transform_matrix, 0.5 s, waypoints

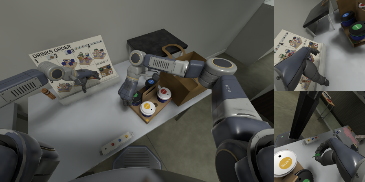R 377 36 207, 0 0 -100, -88 48 0, 4, tips 15 38 125, 24 57 126, 6 56 126, -10 42 56, -22 42 51. L 502 280 204, 0 0 -100, -88 48 0, 96, tips 15 12 123, 24 -106 124, 6 -106 125, -10 -40 66, -21 -39 60. Base. Head 0 56. Camera 105 2 720, 56 0 -83, 0 -100 0
right matrix: -0.482 -0.876 -0.001 0.377 -0.876 0.482 0.005 0.036 -0.004 0.004 -1.000 0.207; gripper: 0.004; thumb: 0.015 0.038 0.125; index: 0.024 0.057 0.126; middle: 0.006 0.056 0.126; ring: -0.010 0.042 0.056; little: -0.022 0.042 0.051
left matrix: -0.484 -0.875 0.001 0.502 -0.875 0.484 0.000 0.280 0.000 -0.001 -1.000 0.204; gripper: 0.096; thumb: 0.015 0.012 0.123; index: 0.024 -0.106 0.124; middle: 0.006 -0.106 0.125; ring: -0.010 -0.040 0.066; little: -0.021 -0.039 0.060
base: 0.000 0.000 0.000
head: 0.000 0.978

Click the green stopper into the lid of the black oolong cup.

right matrix: -0.508 -0.861 0.001 0.446 -0.861 0.508 0.000 -0.009 0.000 -0.001 -1.000 0.194; gripper: 0.000; thumb: 0.016 0.048 0.121; index: 0.023 0.051 0.124; middle: 0.006 0.051 0.123; ring: -0.010 0.041 0.057
left matrix: -0.486 -0.874 -0.002 0.502 -0.874 0.486 0.002 0.280 -0.001 0.002 -1.000 0.204; middle: 0.006 -0.107 0.125
